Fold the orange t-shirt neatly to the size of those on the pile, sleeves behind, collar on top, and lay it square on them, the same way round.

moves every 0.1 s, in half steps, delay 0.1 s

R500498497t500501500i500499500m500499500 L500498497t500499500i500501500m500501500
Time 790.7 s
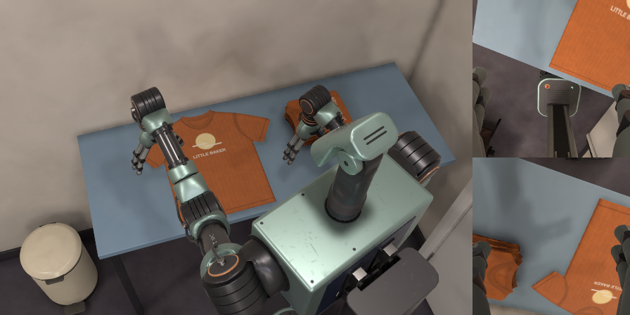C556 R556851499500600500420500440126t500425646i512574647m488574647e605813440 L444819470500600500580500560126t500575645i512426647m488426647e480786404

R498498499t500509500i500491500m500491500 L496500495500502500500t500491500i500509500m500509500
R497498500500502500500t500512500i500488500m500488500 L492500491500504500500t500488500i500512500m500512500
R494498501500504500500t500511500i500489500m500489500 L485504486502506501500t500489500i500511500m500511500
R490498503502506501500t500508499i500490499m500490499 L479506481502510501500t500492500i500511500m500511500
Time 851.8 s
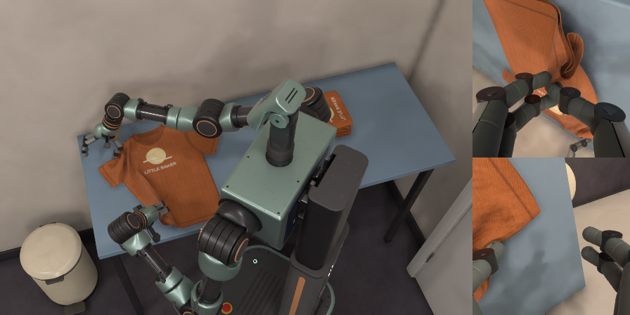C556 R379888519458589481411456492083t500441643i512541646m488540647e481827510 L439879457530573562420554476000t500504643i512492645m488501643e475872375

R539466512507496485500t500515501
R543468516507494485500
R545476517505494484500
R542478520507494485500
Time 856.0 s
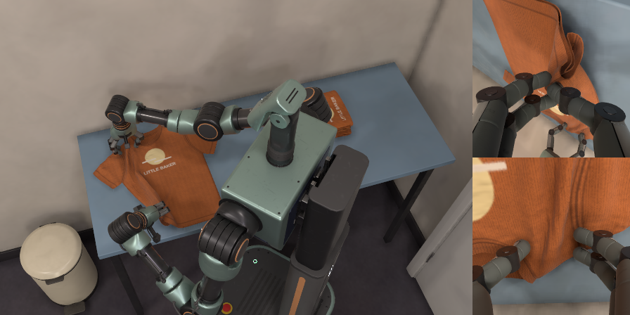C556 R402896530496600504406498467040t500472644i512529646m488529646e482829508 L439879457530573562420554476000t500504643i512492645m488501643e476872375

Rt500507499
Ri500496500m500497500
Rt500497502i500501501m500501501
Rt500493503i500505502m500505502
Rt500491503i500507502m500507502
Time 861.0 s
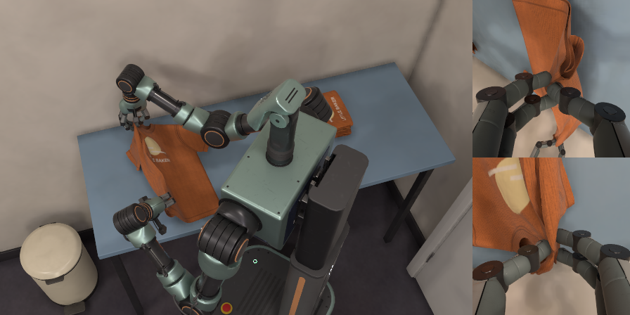C556 R413869536490599499405490471002t500492642i512511645m488511645e487839508 L445867458530572563420554476000t500504643i512492645m488501643e474873379

R531474509500502520500 L516480502504496501500
R533476510498500522500 L518482503503498500500
R534480511496500522500 L516482505
R534484511494500521500 L516484505
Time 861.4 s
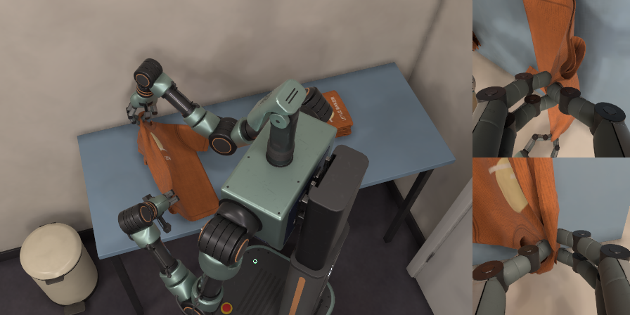C556 R419864538475597498407475472002t500492642i512511645m488511646e493847507 L448864459528570565420555476000t500504643i512492645m488501643e476873379

R531486509495500519500 L515486504
R526488505495500516500 L516490502
R520492503496500512500 L512494501
R513494503498500509500 L507496501
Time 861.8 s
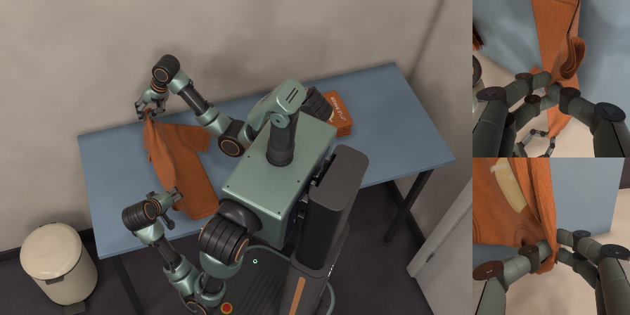C556 R424861540462592494411462473002t500492642i512511645m488511646e500854510 L451861460528570565420555476000t500504643i512492645m488501643e478874383

R507496501499500504500
L503498500
hold
hold
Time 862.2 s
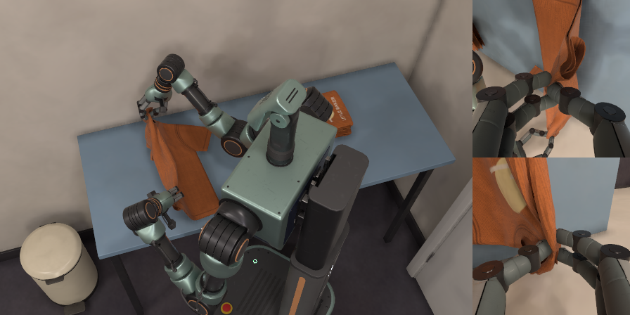C556 R425861540460591494412459474002t500492642i512511645m488511646e503856511 L451861460528570565420555476000t500504643i512492645m488501643e479875385

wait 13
L501498498
R500500500 L500498497
R497500500500500497500 L497500498
R493500499502500494500 L492502497497500500500
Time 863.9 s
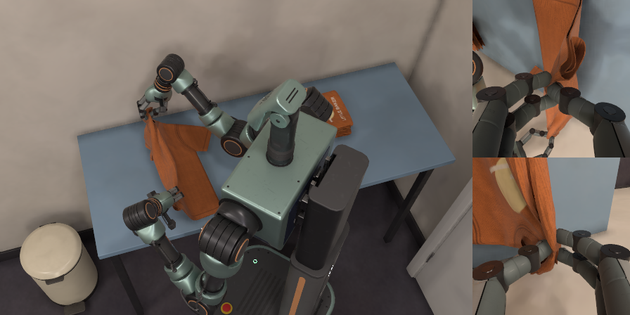C556 R425861540460591494412460474002t500492642i512511645m488511646e503856511 L451861460528570565420555476000t500504643i512492645m488501643e478874384

R491500498503500490500 L488504496497502500500
R487504497504500488500 L484506495497502500500
R484506498504500488500 L481508492497502500500
R481510498503500487500 L479508491496502499500
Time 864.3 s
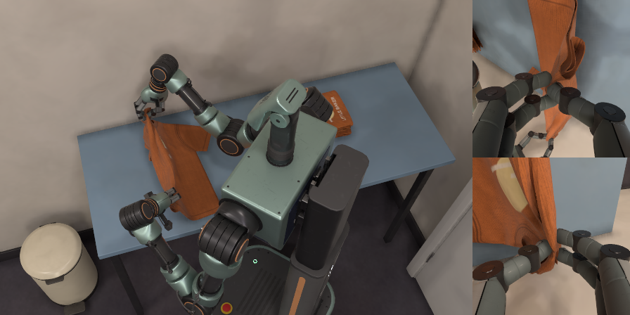C556 R423862540466594495410466473002t500492642i512511645m488511646e499853510 L448862459529572564420554476000t500504643i512492645m488501643e475874383

R481510498503500487500 L476510492496502499500
R481510498503500490500 L476514494497502500500
R480512497505500491500 L476516494496504502500
R478516496505500491500 L476518492495504504500
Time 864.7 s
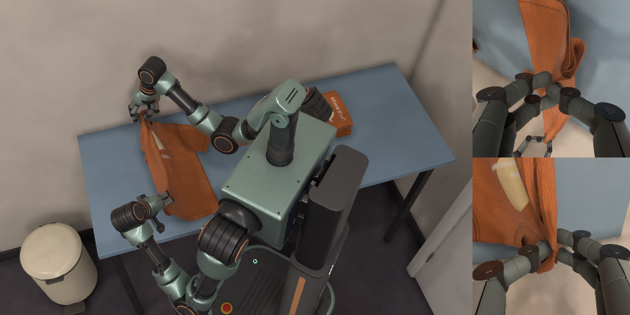C556 R419864540475597498407475472002t500492642i512511645m488511646e494848509 L443865458530573561420554475000t500504643i512492645m488501643e470872379

R478518496502500491500 L476520492494502505500
R475518496502500491500 L473520492494502505500
R478518496503500492500 L475520493495502504500
R478518496502500494500 L475520493496502502500
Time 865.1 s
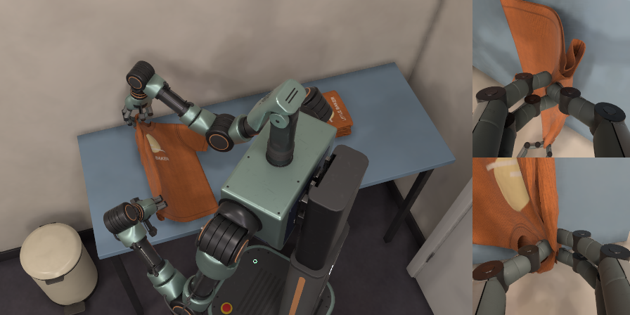C556 R414868539482598500406483472002t500492642i512511645m488511646e490843508 L437869456530576557418551475000t500504643i512492645m488501643e468871378

R479520494501500496500 L475520493497502500500
R478518496501500496500 L475520493497502500500
R479520494501500496500 L476520492496502499500
R479518494502500497500 L476520492494502501500
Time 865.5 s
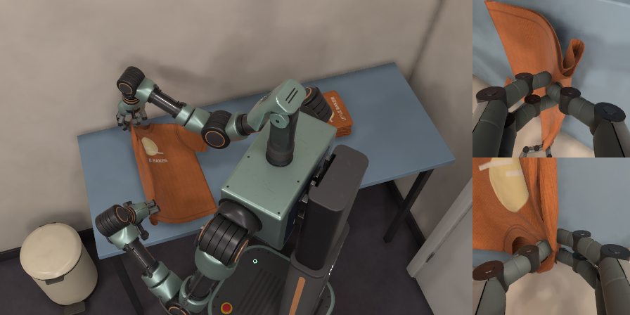C556 R409873537486599501405487471002t500492643i512511645m488511646e487839508 L432874454531578555417550475000t500504643i512492645m488501643e465870377

R479518494 L475520493494502501500
R479516494 L475518493496502499500
R481518492 L476518494496502499500
R481518492 L476520494
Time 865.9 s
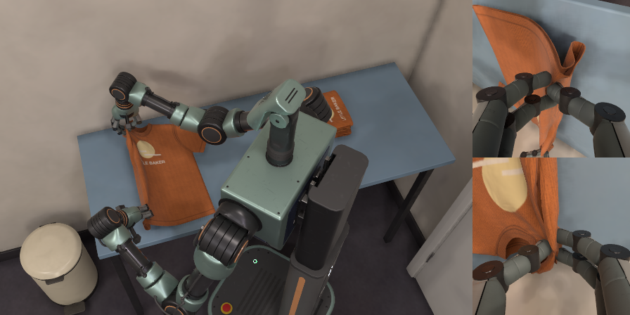C556 R404877536488599502405489471002t500492643i512511645m488511646e485834509 L426879452532579551417550475000t500504643i512492645m488501643e462869378

R482518494 L478518493497502500500
R484514495 L481516492496502499500
R487512497 L484512495
R491508498 L490508497497500500500
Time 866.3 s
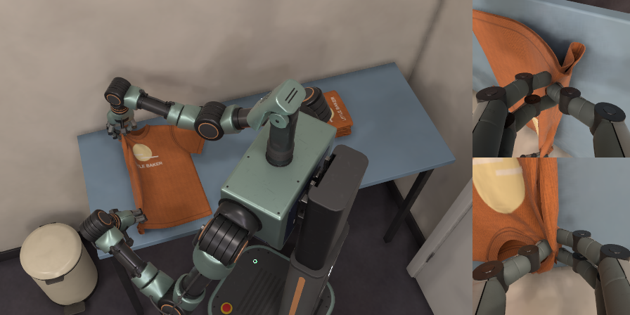C556 R399882535488599502405489471002t500492643i512511645m488511646e482830510 L421883451534580549417550475000t500504643i512492645m488501643e460868379

R496504499 L494504498
L498500499
hold
L503498500500502500500
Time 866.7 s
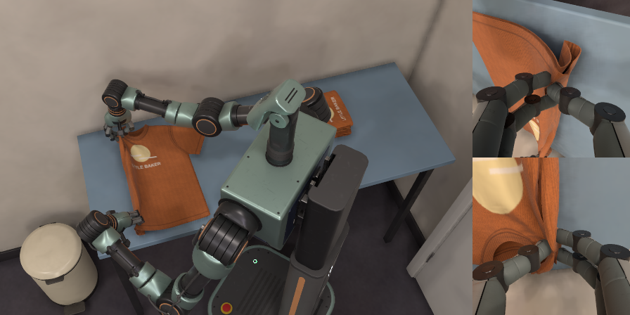C556 R397883534488599502405489471002t500492643i512511645m488511646e481827510 L419885450534581548417550474000t500504643i512492645m488501643e459868379

hold
hold
hold
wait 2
R506498499
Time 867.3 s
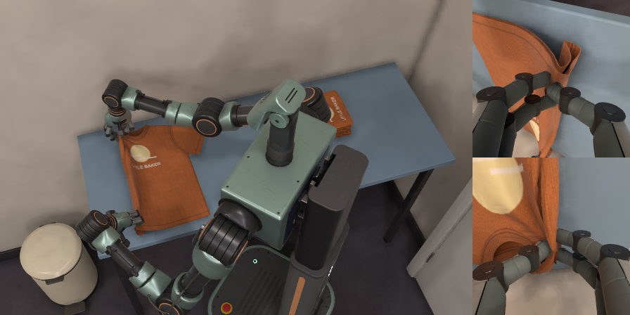C556 R397883534488599502405489471002t500492643i512511645m488511646e481827510 L419885450534581548417550475000t500504643i512492645m488501643e459868379

hold
hold
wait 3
R507496501 L504498501 B501501500
R512496501 L509498502 B502502500
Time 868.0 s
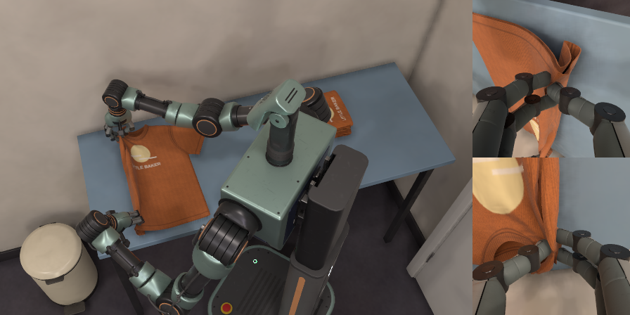C556 R397883534488599502405489471002t500492643i512511645m488511646e481827510 L419885450534581548417550475000t500504643i512492645m488501643e459868379

R516498502 L514498501 B504504500
R520500503 L520498503 B506506500
R525498504 L525498504 B509509499
R528498504 L526500505 B510510499
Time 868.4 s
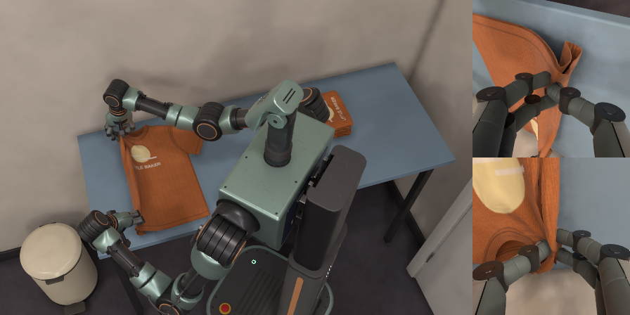C556 R398883534488599502405489471002t500492643i512511645m488511646e481831509 L419885450534581548417550475000t500504643i512492645m488501643e458869379

R528498504 L528500504 B510510499
R528498504 L529498505 B510510500
R529498505 L529496505 B510509500
R525498504 L525498504 B508508500
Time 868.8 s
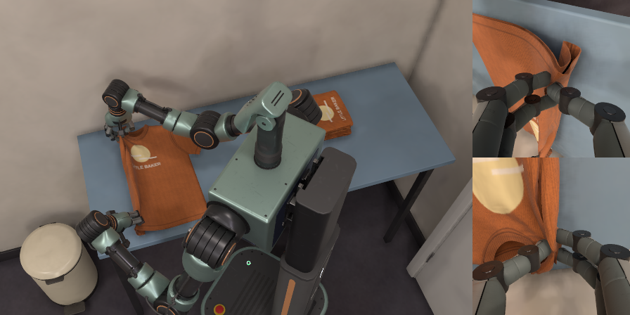C556 R397883534488599502405489471002t500492643i512511645m488511646e479838506 L419885450534581548417550475000t500504643i512492645m488501643e457870379

R520498503 L520498503 B506507500
R516498502 L516496502 B504505500
hold
hold
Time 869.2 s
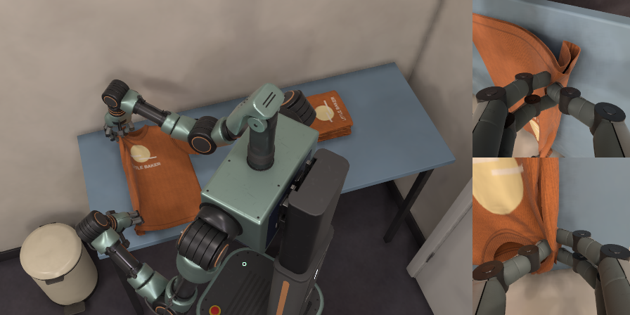C556 R397883534488599502405489471002t500492643i512511645m488511646e477842504 L419885450534581548417550475000t500504643i512492645m488501643e456872379

R504498501498500499500 L503498502500498500500
hold
R503498500500500500500 L501498498500500500500
hold
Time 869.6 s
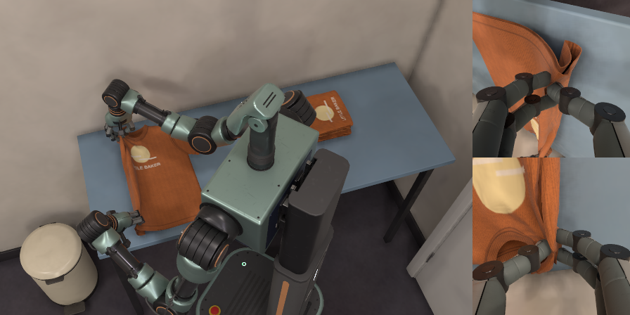C556 R398883534489599502405489471002t500492643i512511645m488511646e477842504 L419885450534581548417550475000t500504643i512492645m488501643e456872379

hold
hold
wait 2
R498500499 L498500499
R494502498 L494502498
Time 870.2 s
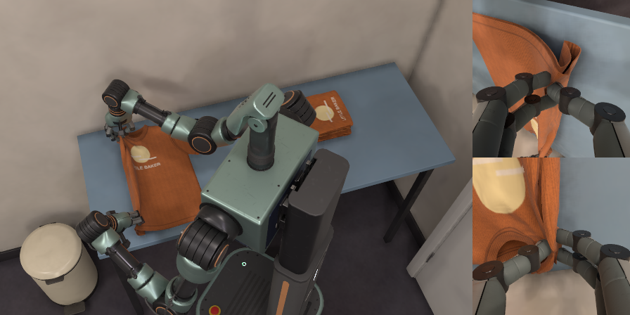C556 R398883534488599502405489471002t500492643i512511645m488511646e477842504 L419885450534581548417550475000t500504643i512492645m488501643e456872378

R488504499 L490506497
R484508498 L482508497
R482510497 L481510495
R482510494 L481512495
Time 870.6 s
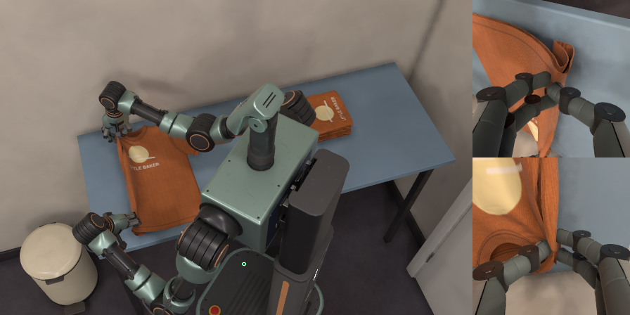C556 R395885533489599502405490471002t500492643i512511645m488511646e476840505 L416887449535581548417550475000t500504643i512492645m488501643e454871378

R483512492503500502500 L481512495497502500500
R485512493506500502500 L481510495494504501500
R486514495508502503500 L481512495493504499500
R485512496506502502500 L482512494494502498500
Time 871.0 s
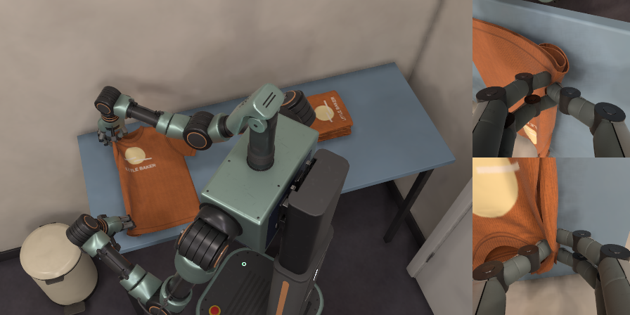C556 R390888532488599505405490471002t500492643i512511645m488511646e474836505 L411889448536582545417550475000t500504643i512492645m488501643e452870378

R486514495 L482512494
R485512496502500501500 L482512494
R486514495 L484514495499500502500
R488512496 L485512496
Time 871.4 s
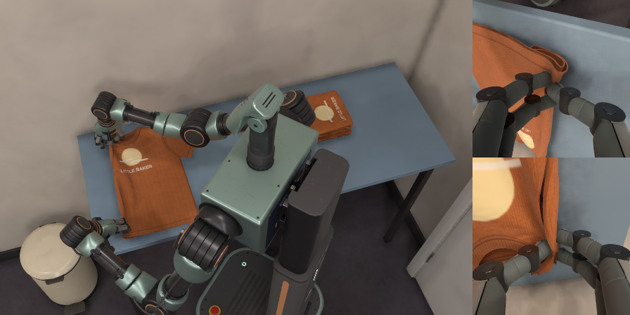C556 R387892531487599507405490472002t500492643i512511645m488511646e472833505 L407893447537582543417550475000t500504643i512492645m488501643e449869379

R492510497 L490510497
R497506498 L494506498
hold
hold
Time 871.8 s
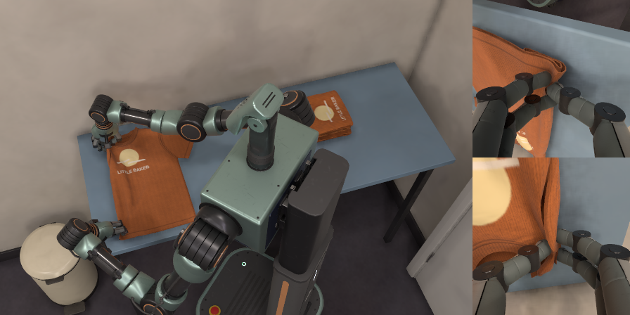C556 R384894530487599507405489472002t500492643i512511645m488511646e469827506 L405895446536583543417550475000t500504643i512492645m488501643e448869379

L503498500
R504498501
hold
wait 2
R501496498499500504500t500517491 L502496501
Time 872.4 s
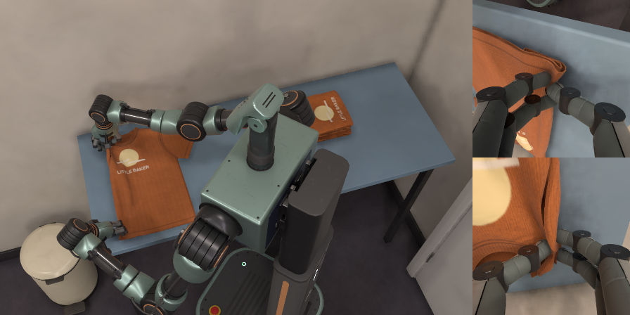C556 R384894530487599507405489472002t500492643i512511645m488511646e469827506 L405895446536583543417550475000t500504643i512492645m488501643e448869379

R500496497499500507500t500511495i500490496m500489496 L500494500t500489494i500512495m500503498
R500498497498500509500t500497500i500501499m500501499 L498494499t500504500i500499499m500490502
R497496498497500510500t500491503i500506501m500505501 L498494499t500509503i500495501m500487504
R496496499497500510500t500482503i500514501m500514501 L497494498t500519503i500486501m500480504
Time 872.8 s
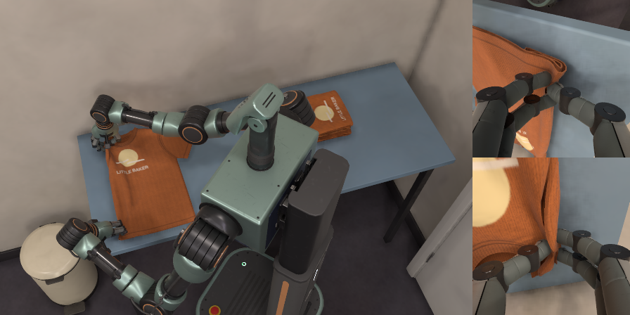C556 R384894530483598506405485472003t500491643i512511645m488511646e471831505 L404894446536583543417550475000t500505643i512492645m488499643e447868379

R496496499498500509500t500488502i500508501m500508501 L496492499t500511503i500492502m500490503
R497494498498500509500t500487501i500512501m500512501 L494490498t500512501i500489501m500488501
R495492496498500509500t500497500i500504500m500503500 L492488497t500503500i500497500m500496500
R495492496497500508500t500493500i500509500m500509500 L492484497500500503500t500509500i500490500m500489500
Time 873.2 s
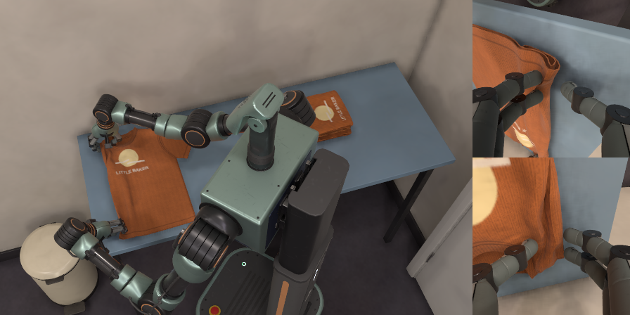C556 R382893530476597504406478472029t500476646i512522646m488522647e472834505 L403893446536583543417550475020t500520646i512482647m488483647e446868379

R496488499498500506500t500497500i500504500m500504500 L492482497t500502500i500497500m500496500
R497486500496500505500t500492500i500508500m500508500 L492480497501500506500t500509500i500491500m500490500
R497482498496498505500t500497500i500503500m500503500 L495478496502498507500t500503500i500497500m500497500
R498478499t500493500i500507500m500507500 L497474498502498507500t500509500i500491500m500491500
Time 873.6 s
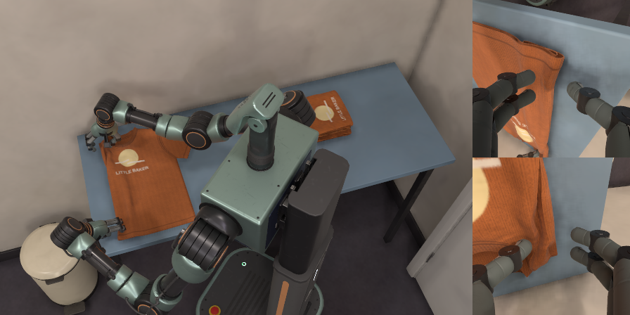C556 R380892529472596502407474473043t500470646i512529647m488529647e473835504 L401890445535583543416548475034t500526646i512475647m488475647e444867378

R500474497497500500500 L498474496504498505500t500502500i500497500m500497500
R501472496497500498500t500496500i500504500m500504500 L502474497504498505500t500507500i500493500m500493500
R505468496498500496500 L505474496504498505500
R511468496498498493500 L510474500504498505500
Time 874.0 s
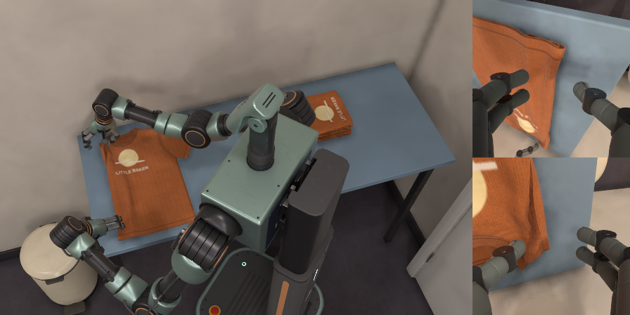C556 R379887529472596500408473473055t500464646i512535647m488535647e472834505 L400885444530584545414545474047t500533646i512468647m488468647e443865375

R514464498497498490500 L516474502502498507500
R518466499499498489500 L522476502501498506500
R521470499497500490500 L523478503504498505500
R521474499496500492500 L523482503504498505500
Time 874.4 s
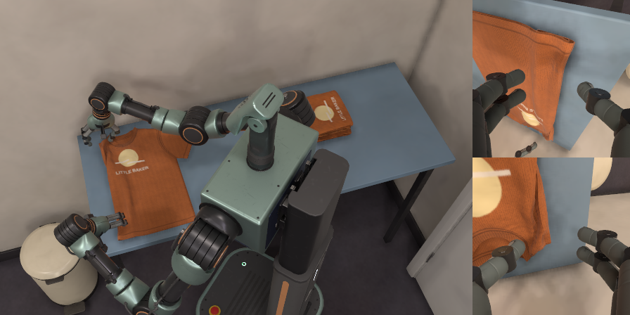C556 R382880528478598498406479472055t500463646i512536647m488535647e471831506 L402880444526584547413541474055t500537646i512465647m488465647e444865372

R523478500498500493500 L522488502504498505500
R519486502 L516492502
R514492501 L513494503
hold
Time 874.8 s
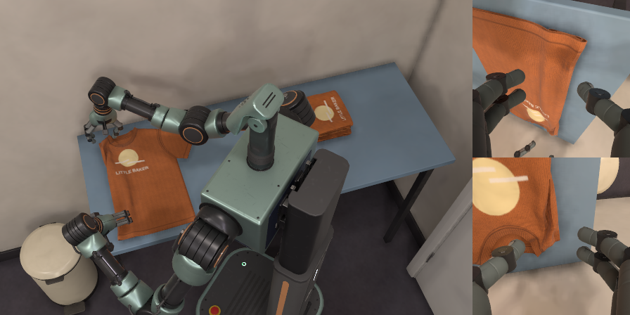C556 R385876528483598497406482472056t500463646i512536647m488535647e471831506 L406878445522584549412539473055t500537646i512465647m488465647e446866369

R506498499
hold
hold
B499499500
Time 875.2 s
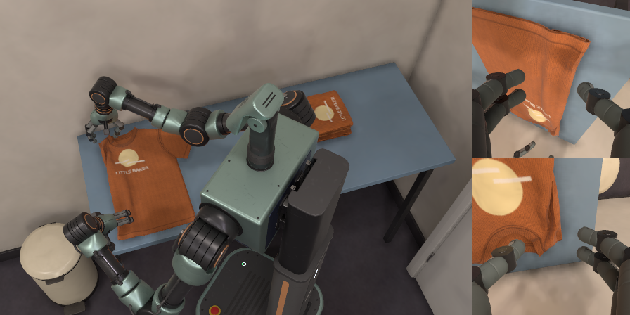C556 R386876528483598497406483472056t500463646i512536647m488535647e471832505 L407877445522584549412539473055t500537646i512465647m488465647e446866370

B494493500
B485482500
B474470499
B467461499
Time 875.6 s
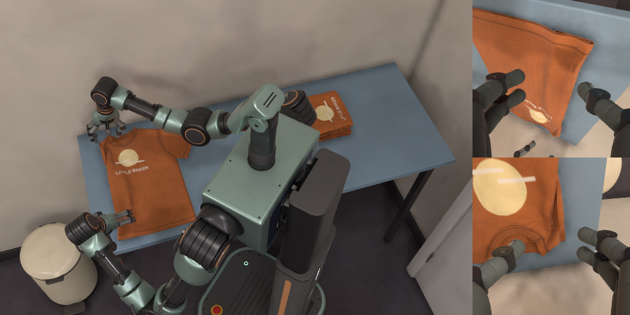C556 R389876529483599497405483472056t500463646i512536647m488535647e475832506 L409878446523584549412540474055t500537646i512465647m488465647e450866371

B464459499
B468462500
B475471500
B486483500
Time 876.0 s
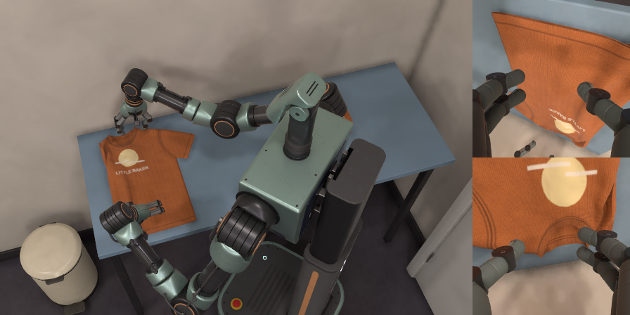C556 R412875537482598497406482472056t500463646i512536647m488535647e496832513 L433877454522584549412539474055t500537646i512465647m488465647e471866378

hold
hold
hold
hold
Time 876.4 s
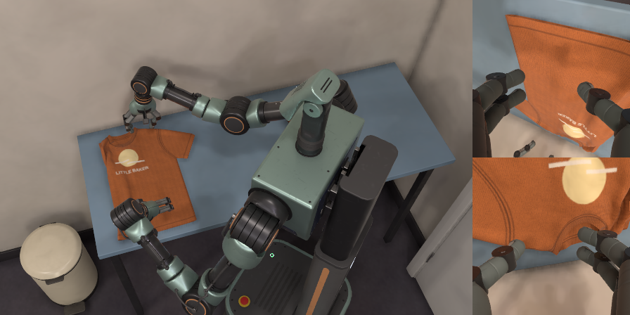C556 R416876538483598497406482472056t500463646i512536647m488535647e501832516 L437878455523584549412539474055t500537646i512465647m488465647e476866380

hold
hold
hold
hold
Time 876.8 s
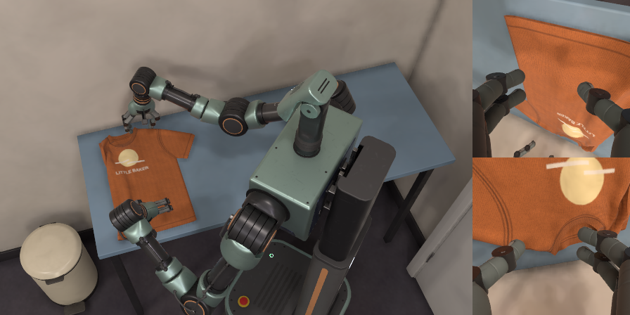C556 R416875538483598497406482472056t500463646i512536647m488535647e501832515 L437877455522584549412539474055t500537646i512465647m488465647e476866380

hold
hold
R504502501t500501500i500499500 L506502502499500502500t500499500
R506508499501500498500 L508508503496500505500
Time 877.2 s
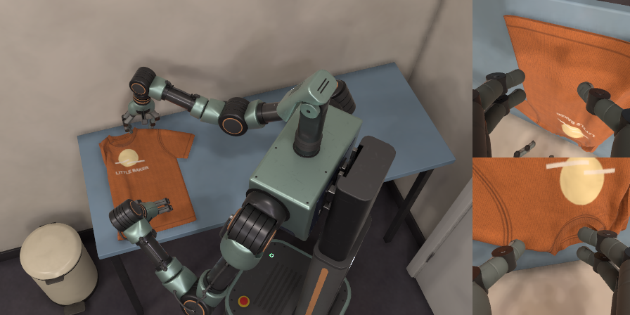C556 R416876538483598497406483472056t500463646i512536647m488535647e501832515 L436877455523584549412539474055t500537646i512465647m488465647e476866380

R507516501504500498500 L511514506494502508500
R507522501505500496500 L512520507491502511500
R508530503506500495500 L517524508490502513500
R508530503508500496500 L518528509491502515500
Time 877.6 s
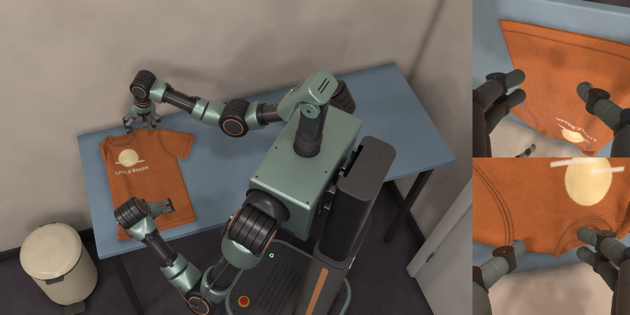C556 R417879538484599499405485472055t500464646i512535647m488535647e501833514 L438881456519587545410534473054t500536646i512465647m488465647e480869385

R509532502508500496500 L517530511491502515500
R510532500506500495500 L517528511489502514500
R509530502506500495500 L517526511489502514500
R508530503508500496500 L517526511490502513500
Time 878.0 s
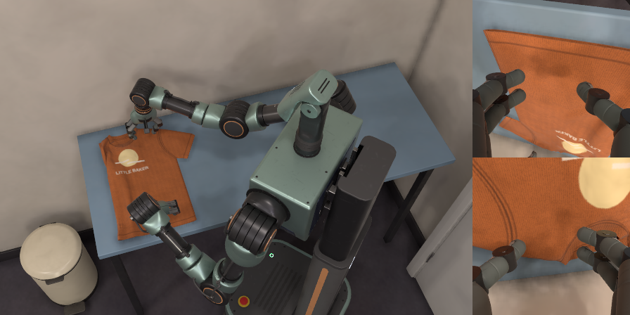C556 R418887539488599505405490471054t500464646i512535647m488535647e502833513 L441887458510592539407522472054t500536646i512465647m488465647e490874395

R509528502507500498500 L515526509490502513500
R509524502505500496500 L512522507491502511500
R507520501505500496500 L512518504493502509500
R504514501 L510512503494500508500
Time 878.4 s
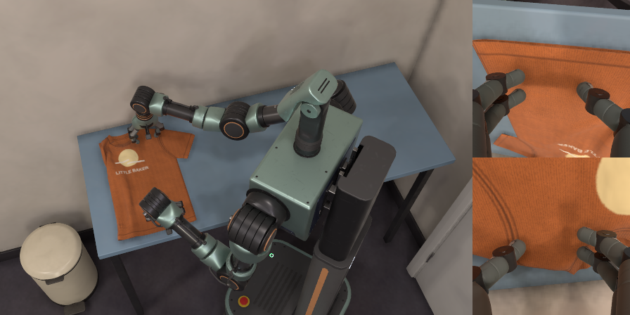C556 R419893540491599509405494471054t500464646i512535647m488535647e502834513 L443893460503595532405512473054t500536646i512465647m488465647e502875405

R506510499501500498500 L508510503495500506500
R504508501501500498500 L506508502
R504504501503500500500 L503504502498500503500
R503504500 L504504501
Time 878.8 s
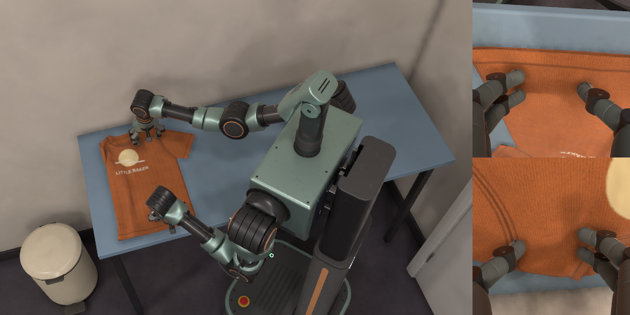C556 R420896540492599511404496471054t500464646i512535647m488535647e501833513 L445896461499596529404507473054t500536646i512465647m488465647e508875410

hold
L502502501i500501500
Rt500506499i500496499m500496499 L500502500t500493499i500505499m500505499
R500502497t500512498i500491499m500491499 L498502499t500487497i500510498m500510498
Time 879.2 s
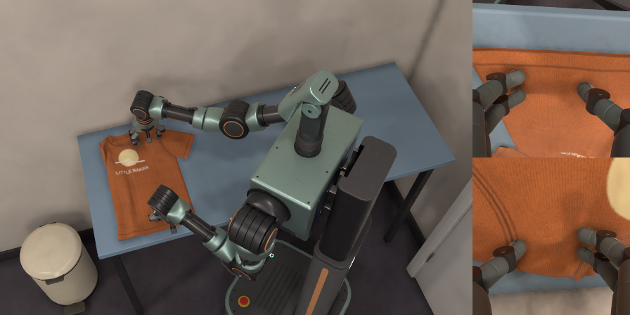C556 R420896540492599513404496471054t500464646i512535647m488535647e501833513 L445896461498596528404506473054t500536646i512465647m488465647e509875412

R497502498t500521495i500485497m500484497 L496502499t500478494i500516496m500516496
R497502498t500524493i500481496m500481496 L496500499501502498500t500476493i500519496m500519496
R498500499t500517495i500485497m500485497 L496500499t500484496m500513498
R500498497t500507499i500491499m500492499 Lt500494499i500507499
